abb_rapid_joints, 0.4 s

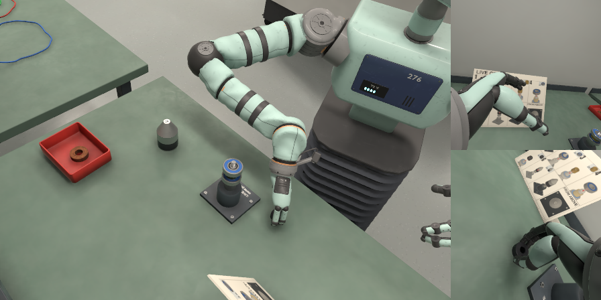R joints 71 63 -74 125 62 -77 93, 469 -131 14, 0 0 -100, 95 31 0, 25, tips 13 21 104, 20 59 105, 5 59 105. L joints 70 53 -18 102 101 -76 91, 563 96 349, 0 -84 -55, -100 5 -8, 81, tips 13 10 103, 18 -89 104, 3 -89 105. Torso joints 222. Base. Camera 993 -79 806, -61 -25 -75, -46 88 8
T_ROB_R: MoveAbsJ [71.2,62.7,-74.2,125.3,61.6,-76.7,93.4], vmax, fine, tool0;
T_ROB_R: g_MoveTo 24.9;
T_ROB_R: Set_thumb [13.0,21.5,104.1];
T_ROB_R: Set_index [20.3,59.4,105.2];
T_ROB_R: Set_middle [5.2,58.7,104.9];
T_ROB_L: MoveAbsJ [70.0,52.7,-18.1,101.9,100.7,-76.5,90.6], vmax, fine, tool0;
T_ROB_L: g_MoveTo 80.6;
T_ROB_L: Set_thumb [12.7,10.3,103.3];
T_ROB_L: Set_index [17.8,-89.0,104.3];
T_ROB_L: Set_middle [3.4,-89.5,105.3];
Set_torso [221.9];
Set_base [0.0,0.0,0.0];

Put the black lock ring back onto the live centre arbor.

T_ROB_R: MoveAbsJ [73.2,64.5,-73.2,126.3,65.1,-75.5,90.0], vmax, fine, tool0;
T_ROB_R: g_MoveTo 9.5;
T_ROB_R: Set_thumb [14.1,33.1,100.8];
T_ROB_R: Set_index [19.2,52.8,103.9];
T_ROB_R: Set_middle [5.1,53.0,103.5];
T_ROB_L: MoveAbsJ [70.0,52.7,-18.0,102.0,100.7,-76.5,90.6], vmax, fine, tool0;
